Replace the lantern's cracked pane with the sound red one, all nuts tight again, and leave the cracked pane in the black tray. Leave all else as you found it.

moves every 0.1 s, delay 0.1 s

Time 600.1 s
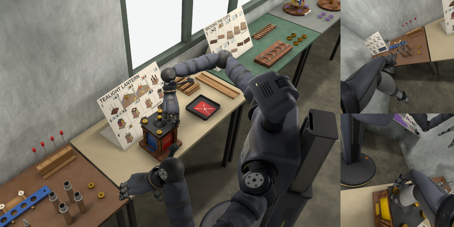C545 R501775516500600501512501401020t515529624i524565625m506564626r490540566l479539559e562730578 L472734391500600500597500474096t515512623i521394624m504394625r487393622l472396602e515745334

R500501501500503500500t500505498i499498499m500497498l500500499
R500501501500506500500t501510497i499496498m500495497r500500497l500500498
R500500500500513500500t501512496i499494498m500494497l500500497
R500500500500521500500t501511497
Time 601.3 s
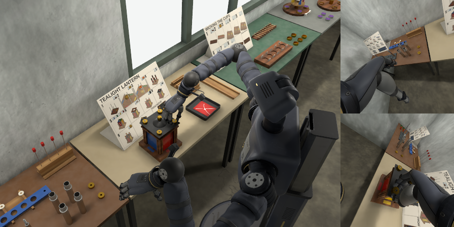C545 R501775516501600501418501443017t515531624i523564625m506563625r490540559l479540553e580724583 L472734391500600500597500474096t515512623i521394624m504394625r487393622l472396602e515745334

R499500501500544500500
R499500501500547500500e468487487
R499500501500551500500
R499500501501555500500r500502499l500501500e449481471
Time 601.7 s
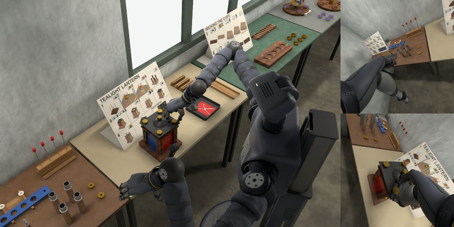C545 R501775516501600500401501512017t516531624i523564625m506563625r490541557l479541551e571718580 L472734390500600500597500474096t515512623i521394624m504394625r487393622l472396602e515745334

R499500501501559500500
R499500501501560500500e450479459
R499501500500560499500e460463452
R500501501500560499500i500497499m500497499e470457449
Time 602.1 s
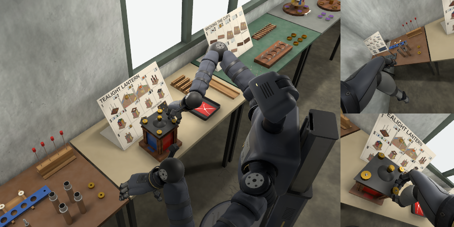C545 R501775516500600500443500582018t515530624i523563625m506562624r490543556l478542551e550711566 L472734390500600500597500474096t515512623i521394624m504394625r487393622l472396602e515745334

R500500501501557500500e478470457
R500500501501545499500e486481469
R500500502500531499500
R500500502499516500500t503513497
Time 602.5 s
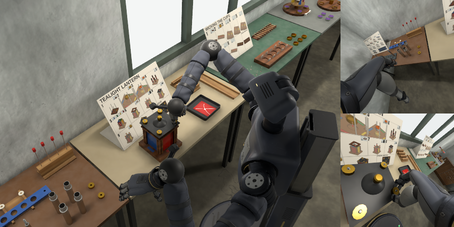C545 R501775515500600501518499598018t514529624i524562624m506562625r490543556l478542551e540697548 L472735390500600500597500474096t515512623i521394624m504394625r487393622l472396602e515745334

hold
hold
Rt504514496i500498500
R500500501500500500500
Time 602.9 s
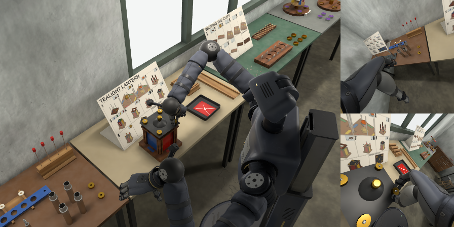C545 R500775516499600501532499595018t513529624i524562624m506562625r490543556l478542551e539697547 L472734390500600500597500474096t515512623i521394624m504394625r487393622l472396602e515745334

Rt505514496
hold
hold
R500501501499497499500t503510497m500497499
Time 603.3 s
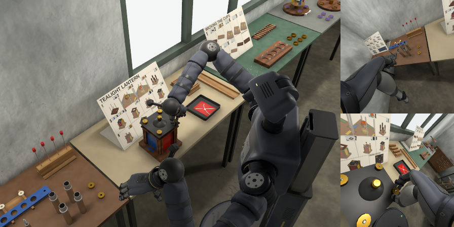C545 R500775516499600502531499595018t514529624i524562625m506562625r490543556l478542551e539697547 L472734390500600500597500474096t515512623i521394624m504394625r487393622l472396602e515745334

R500501502499493498500t500503499i500499500m500499500
R500501502499484499500t498499500i500501500m500501500
R500501501499473499500t498498500i500503500m500503500
R501501500499460499500t499498500i500504500m500504500
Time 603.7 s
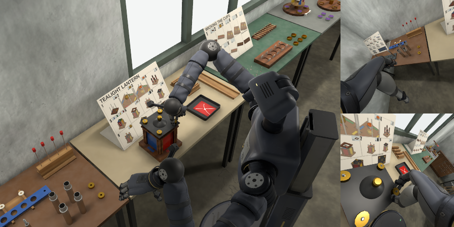C545 R500775516499600502520498598020t515527624i524561625m506562625r490543556l478542551e540697548 L472734390500600500597500474096t515512623i521394624m504394625r487393622l472396602e515745334

R502501500499450499500e524496524
R502500500499445499500
R501500500499445499500e537505536
R500500500499445499500
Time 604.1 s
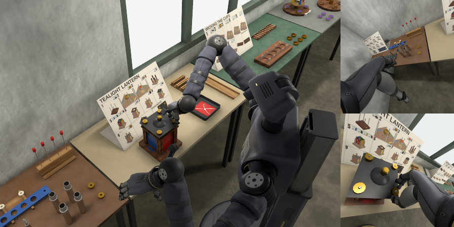C545 R500775516500600501453499588026t514525624i524565625m506566625r490543556l478542551e550696557 L472734391500600500597500474096t515512623i521394624m504394625r487393622l472396602e515745334

R500500499499445500500i500501500m500501500r500498502l500499501e546517539
R501500499499447500500t501500500i500502500r500498506l501498505
R501500500499449500500r500500505l500499503e543521528
R500500500499454500500m500501500r500499503l500498505
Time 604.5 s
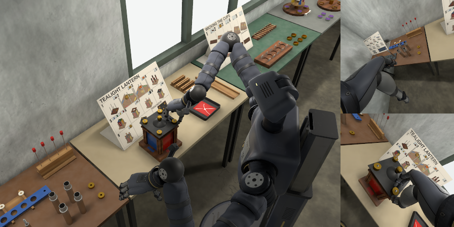C545 R501775516501600501404501528026t514525624i524566625m506567625r490541558l478541553e568702573 L472734391500600500597500474096t515512623i521394624m504394625r487393622l472396602e515745334

R500500500499459500500r500500502l500499504
R500500500499462500500
R499500500499464500500r500500502e510518509
R499499500499465501500r500500502l501500501e503526508
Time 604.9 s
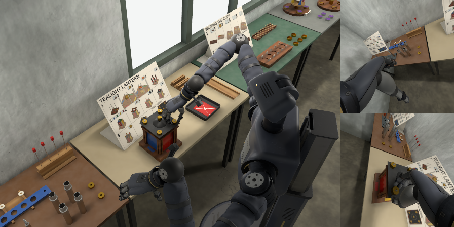C545 R501775516501600502406501465027t515525624i524567625m506568625r490541562l478539558e579709580 L472734391500600500597500474096t515512623i521394624m504394625r487393622l472396602e515745334

R499500500499465500500e496530507
R500500501499467500500r500500502
R500500500499470500500l500500501
R500500500499479500500r500500502
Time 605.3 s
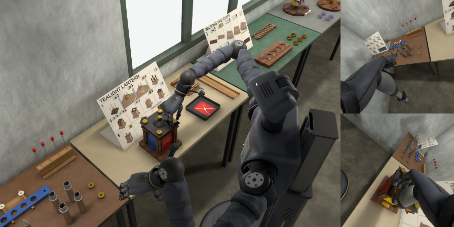C545 R501775516500600501435501424027t515525624i524567625m506568625r490541564l479539559e578719582 L472734391500600500597500474096t515512623i521394624m504394625r487393622l472396602e515745334

R500500500500491500500
R500500500
hold
Rt500501500m500499500
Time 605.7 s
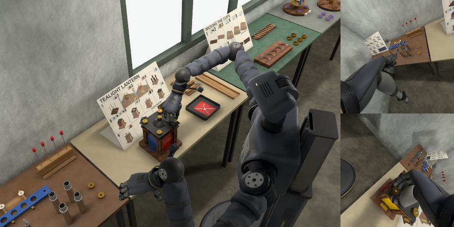C545 R501775516500600500450500413027t515525624i524567625m506568625r490541566l479539560e576721582 L472734391500600500597500474096t515512623i521394624m504394625r487393622l472396602e515745334

Rt500505500i500497500m500496500
hold
R501500500500501500500t500504500m500496500
R501500500500502500500t500504500i500497500m500496500
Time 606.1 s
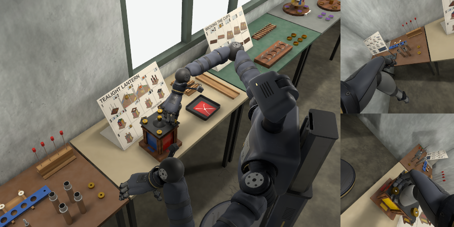C545 R500775516500600500450500413021t515529624i524565625m506565625r490541566l479539560e576721582 L472734391500600500597500474096t515512623i521394624m504394625r487393622l472396602e515745334

R500500500500504500500t500499500i500497500m500501500
R500500500500505500500i500497501m500501500
R500500500500511500500t501504499i499500500m500498499
R500500501500520500500t501510498i499498499m500495499r500500498l500500498
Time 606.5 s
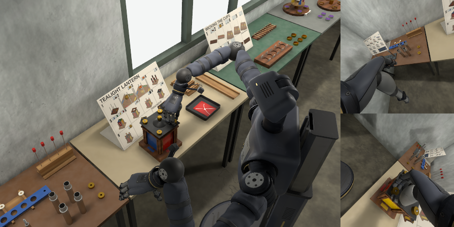C545 R501775516500600500444500417021t515528624i524563626m506565625r490541566l479539560e576721582 L472734391500600500597500474096t515512623i521394624m504394625r487393622l472396602e515745334

R500500501500529500500t501508499i499499499m500496499r500500497l501500497
R501500500500535500500i499497499
R501500499500537500500t502507498i499496499m500497499r500500497l501500497
R500500499500539500500t502508498i499495499m500496499r499500497
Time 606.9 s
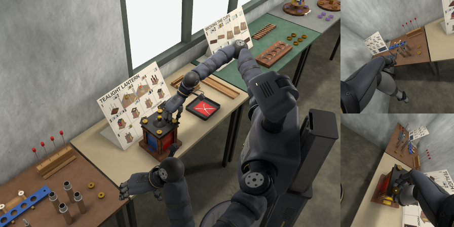C545 R501775516500600500414500449017t514531624i524565625m506563625r491541563l479539557e580718582 L472734391500600500597500474096t515512623i521394624m504394625r487393622l472396602e515745334

R500500499501541500500t502509497i499494498m500495498l500500498
R500500499501542500500t502511497r500500497l500500498
R500500499500546500500t503511497i499494498l500500498
R499500500500550500500r500501497l500501498e457481476
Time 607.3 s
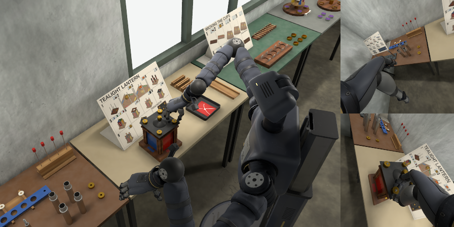C545 R501775516501600500400501499017t514532624i523564625m506562625r490540560l479539555e574714580 L472734391500600500597500474096t515512623i521394624m504394625r487393622l472396602e515745334

R499500500501554500500l500501498
R499500500501557500500r500501498l500501498e449482463
R499500500501549500500
R499499500501537499500r500501498l500501499
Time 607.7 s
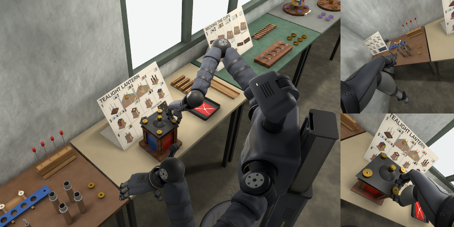C545 R501775516499600499435500576017t514531624i523563625m506561625r490541557l478541552e555707568 L472734390500600500597500474096t515512623i521394624m504394625r487393622l472396602e515745334

R499499500501523499500
hold
Rt505513496i500496499r499501500
R499500501
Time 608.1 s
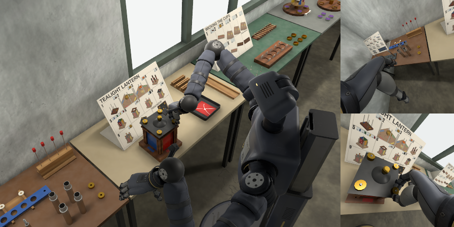C545 R501775516499600500458500591017t513531624i523563625m506562625r490542556l478541551e547706561 L472734391500600500597500474096t515512623i521394624m504394625r487393622l472396602e515745334

hold
R499500501500505499500
R499500501500512499500e494494491
R499500500500514500500e494487487
R499500500500513500500
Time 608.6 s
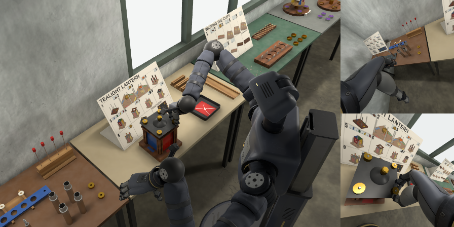C545 R501775516500600500466500594016t513531624i524563625m506561625r490543556l478541551e546705560 L472734391500600500597500474096t515512623i521394624m504394625r487393622l472396602e515745334

R499499501500509499500
R499500501500504499500t507513496i499497499
hold
hold
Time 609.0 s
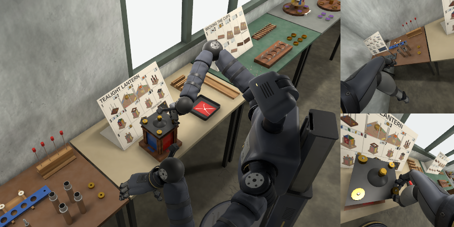C545 R501775516500600500478499598016t512531624i524563625m506562625r490543556l478541551e544703557 L472734390500600500597500474096t515512623i521394624m504394625r487393622l472396602e515745334

R499500501500507499500e498491492
R499500501500514499500e496485486
R499499501500515500500
R499499501500512500500
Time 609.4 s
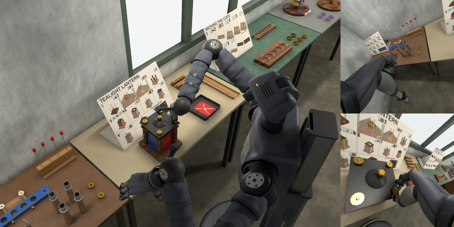C545 R501775516500600501490499600017t513531624i524563625m506561625r490543556l478541551e543700554 L472734390500600500597500474096t515512623i521394624m504394625r487393622l472396602e515745334

R499500501500508499500
hold
Rt508514496m499496498
hold
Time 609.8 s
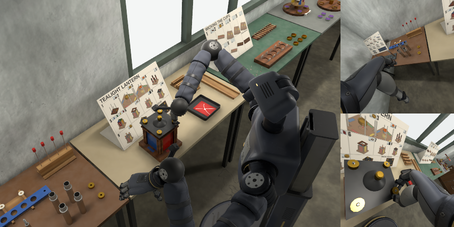C545 R501775516500600501499499600017t512531624i524563625m506562625r490543556l478541551e542700552 L472734390500600500597500474096t515512623i521394624m504394625r487393622l472396602e515745334

R499500501499501500500
R499500501499507500500e499493494
R498499501500513499500e497488488
R498499501500514499500
R498500501500513500500
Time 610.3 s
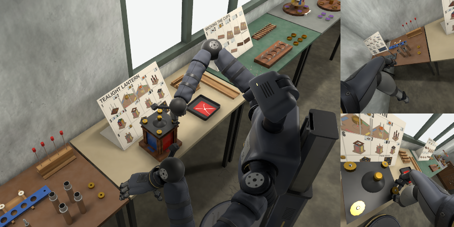C545 R501775516500600501508499600016t512531624i524563625m505560624r490543556l478541551e541697550 L472734391500600500597500474096t515512623i521394624m504394625r487393622l472396602e515745334

R499500501500508500500
hold
hold
R500500500500500500500
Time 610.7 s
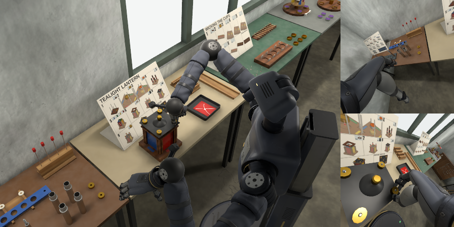C545 R501775516499600501520499598016t512531624i524563625m505560624r490543556l478541551e540697548 L472734390500600500597500474096t515512623i521394624m504394625r487393622l472396602e515745334

hold
R499500501t510513497i499495499m500498500
hold
Rt508511497i499496499m500499500
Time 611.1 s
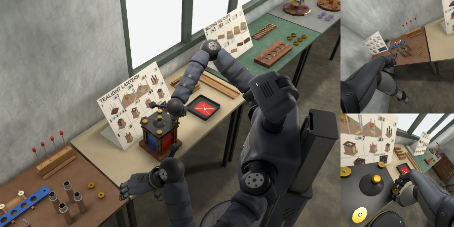C545 R501775515499600501519499598016t512531624i524563625m505560624r490543556l478541551e540697548 L472734390500600500597500474096t515512623i521394624m504394625r487393622l472396602e515745334

R498500502499498499500t503505499i500498500
R498500502499495498500t500499500i500501500m500500499
R498500502500487499500t500498500i500502500m500502500
R498500501500476499500t501498500i500504500m500504500
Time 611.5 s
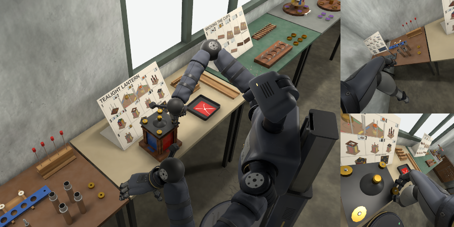C545 R501775516500600501513499599018t511529624i524564625m505560624r490543556l478541551e541697549 L472734390500600500597500474096t515512623i521394624m504394625r487393622l472396602e515745334

R499500500499461499500i500502500
R500500500499449499500e527497526
R501500500500443500500t501500499
R502500500500442500500e542508539
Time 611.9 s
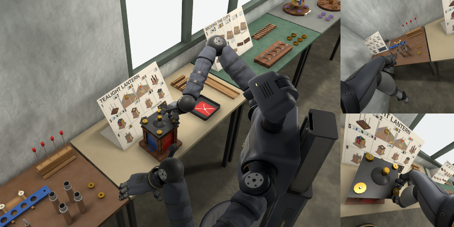C545 R500775516500600500453500588023t512527624i524566625m505564624r490543556l478541551e548696556 L472734390500600500597500474096t515512623i521394624m504394625r487393622l472396602e515745334

R501500501500442500500
R501500501500444500500m500501500e549521539
R501500501500452500500t501499501i500501500m500502501r500498504l500499504
R500500500499464500500
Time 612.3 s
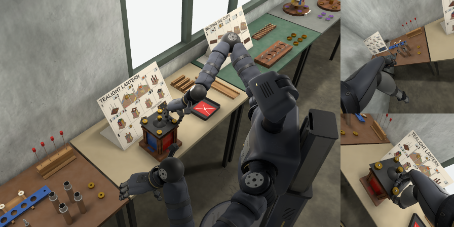C545 R501775516500600501403500524023t512527623i524566625m505564624r490543556l478541551e567702572 L472734391500600500597500474096t515512623i521394624m504394625r487393622l472396602e515745334

R499500500499478500500t502499501m501502501r500499504
R499500500m501502500r500500504l500500503
hold
Rt501500500m500501500r500501503
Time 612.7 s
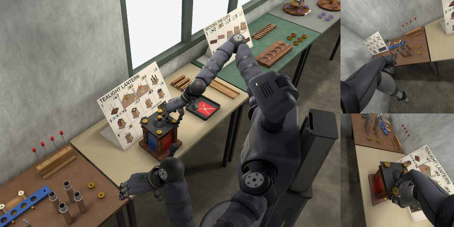C545 R500775516500600501400500497026t514526624i524567625m506567625r490541562l478540556e575707578 L472734391500600500597500474096t515512623i521394624m504394625r487393622l472396602e515745334

Ri500501500r500500502l501500501
Rr500500502l501500501
Rt500505500i500496500m500496500r500499502l501499502
hold
R501500500500501500500t500505500m500496500
R501500500500502500500t500499500i500495500m500496500
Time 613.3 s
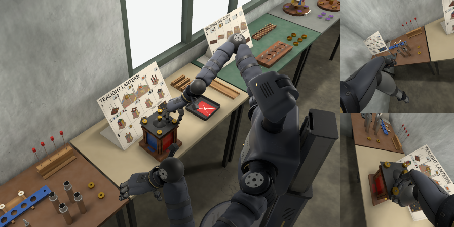C545 R501775516500600500400500498022t515528625i524565625m506565625r490541566l479540559e575707578 L472734391500600500597500474096t515512623i521394624m504394625r487393622l472396602e515745334

R500500500500503500500i499500500m500496500
R500500500500504500500t501502500i499499500m501500500e497495497
R500500500500508500500t501509498i499498499m500499499r500500499
R500500500500515500500t502513497i500495499m500497498r500500497l500500497
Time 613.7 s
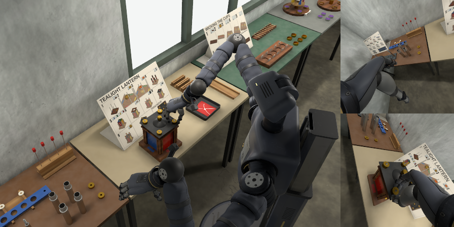C545 R501775516500600500400500503020t514528625i523564626m507563625r490540566l479539559e574706577 L472734391500600500597500474096t515512623i521394624m504394625r487393622l472396602e515745334

R500500500500525500500t501510497l501500497
R500500500500537500500m499495499r500500497e469483478
R499500500500543500500t503510497i499495498m499495498r500500497l501501498
R499500500501538500500l501501498
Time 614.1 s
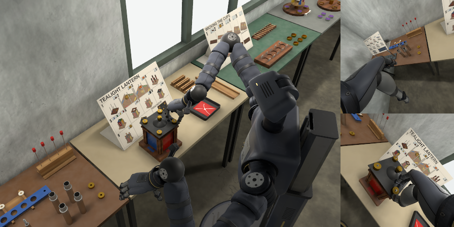C545 R501775516500600500411500545017t513531624i525563626m506561625r490540562l479539556e566702572 L472734391500600500597500474096t515512623i521394624m504394625r487393622l472396602e515745334

R500500500501528500500t505510498i498494498m500498499r500500497l500500498
R499499500500515500500t507511497m500497499r500501497l500500498
R499499500500505500500t507512497i498494498l500500498
Rt508513497r500501497l500501498
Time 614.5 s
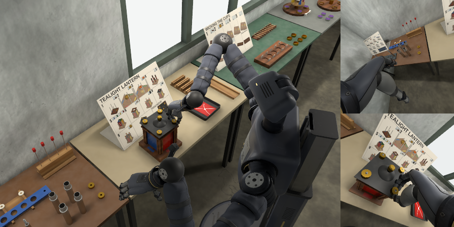C545 R501775516500600500431500572015t511531624i524562625m506560624r490540560l479540554e556698564 L472734391500600500597500474096t515512623i521394624m504394625r487393622l472396602e515745334

Rl500501498
R499500499500502500500r500501498e498496496
R499500499500508500500l500501499
R498500500500513500500
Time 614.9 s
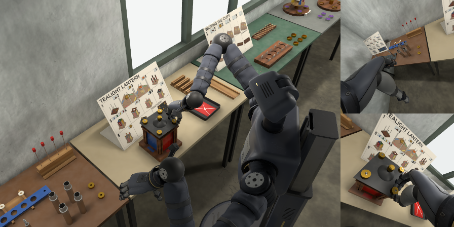C545 R501775516500600501433499574015t511532624i523563625m506560624r490542557l478541551e555698563 L472734391500600500597500474096t515512623i521394624m504394625r487393622l472396602e515745334

R498500500500514500500
R498500499499511500500t510512497i499493498r500501499
R498500499499506500500
Rt512512497
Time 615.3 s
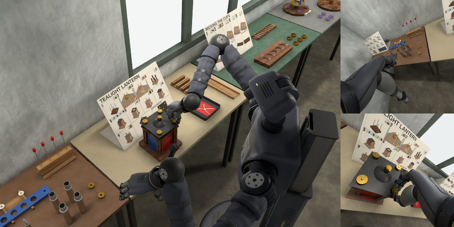C545 R501775516500600501446499584014t510532624i524562625m506559624r490542556l478542551e551697560 L472734391500600500597500474096t515512623i521394624m504394625r487393622l472396602e515745334

hold
hold
R499500500500500500500
hold
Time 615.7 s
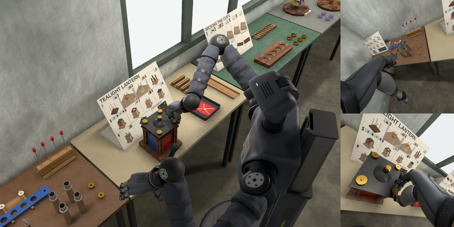C545 R501775516500600501448499585014t510532624i524562625m506559624r490543556l478542551e551697559 L472734391500600500597500474096t515512623i521394624m504394625r487393622l472396602e515745334

hold
Ri498492498m500499500
Rt509509498i498494498
Rt503503500i499498500m500499500
R498499499t500499500i500501500m500501500
Rt500498500i500502500m500502500
Rt501497500i500503500m500504500
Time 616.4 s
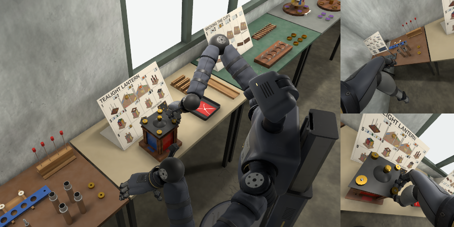C545 R501775516500600501448499585016t510531624i524563625m506559624r490543556l478542551e551697559 L472734391500600500597500474096t515512623i521394624m504394625r487393622l472396602e515745334

Rt501496500i500504500m500505500
R499500500t504487500i500512500m500515500r500498504l501498502
Rt504484500i500513500m500517501r500499504l500499503
Rt504489500r500498507l501498506
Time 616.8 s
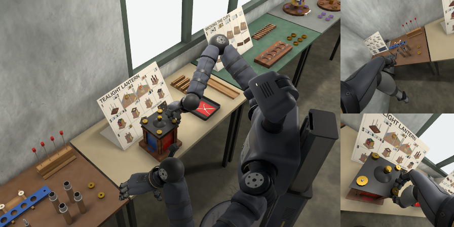C545 R501775516500600501448499585028t511525624i524569625m506566624r490542556l478541551e551697559 L472734391500600500597500474096t515512623i521394624m504394625r487393622l472396602e515745334

Rm501506501l500499504
Rr500500504
Rr500500502l500500502
Rr500500502
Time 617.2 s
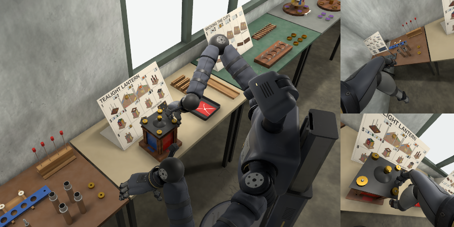C545 R501775516500600501448499585050t515514624i524579625m506579625r490541563l478539557e551697559 L472734391500600500597500474096t515512623i521394624m504394625r487393622l472396602e515745334

Rr500500502
R500499500r500500502l500500502
R500494500
R501488501
R503479506500498500500l501500500
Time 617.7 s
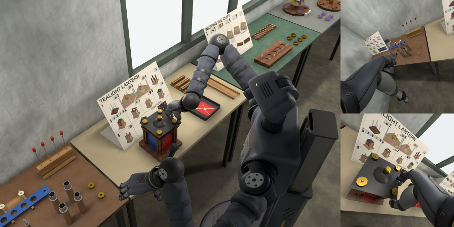C545 R501773516500600500448499585051t515514624i524579625m507579625r490541566l478539559e551697559 L472734391500600500597500474096t515512623i521394624m504394625r487393622l472396602e515745334

R505471514500496500500
R510469530500494500500
R516472544500492499500e556506535
R519477553500491499500e563517537
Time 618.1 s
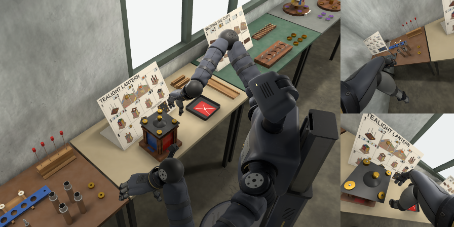C545 R504761525500600500442500581051t515514624i524579625m507579625r490541566l479539559e562695566 L472735390500600500597500474096t515512623i521394624m504394625r487393622l472396602e515745334

R519482555500491500500e564527534
R519487555500491500500e561535528
R518492551500492500500e555538521
R514500539501493500500
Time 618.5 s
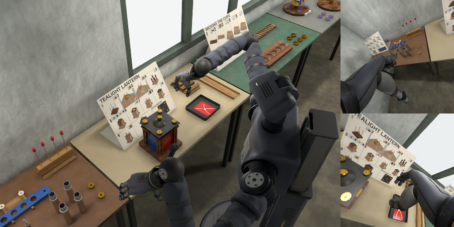C545 R512754549500600500431500573051t515514624i524579625m507579625r490541566l479539559e590706580 L472734391500600500597500474096t515512623i521394624m504394625r487393622l472396602e515745334

R509506527501495500500
R504506513
hold
R500500499
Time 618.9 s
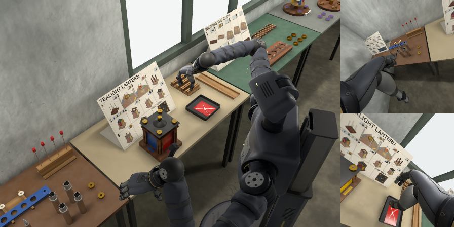C545 R515756559500600500427500569051t515514624i524579625m507579625r490541566l479539559e602717584 L472734391500600500597500474096t515512623i521394624m504394625r487393622l472396602e515745334

hold
hold
hold
hold
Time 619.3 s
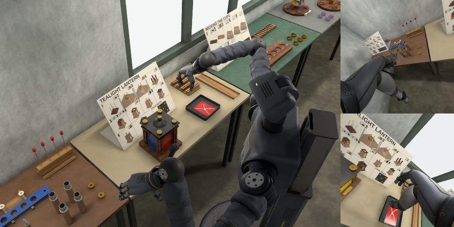C545 R515756558500600500427500569051t515514624i524579625m507579625r490541566l479539559e602717584 L472734391500600500597500474096t515512623i521394624m504394625r487393622l472396602e515745334

hold
hold
hold
hold
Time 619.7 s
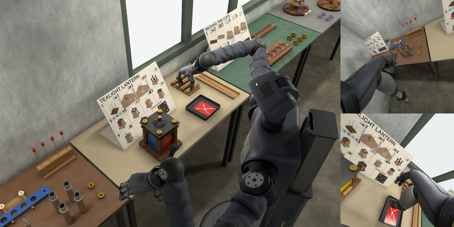C545 R515756558500600500427500569051t515514624i524579625m507579625r490541566l479539559e602717584 L472734391500600500597500474096t515512623i521394624m504394625r487393622l472396602e515745334

hold
hold
hold
hold
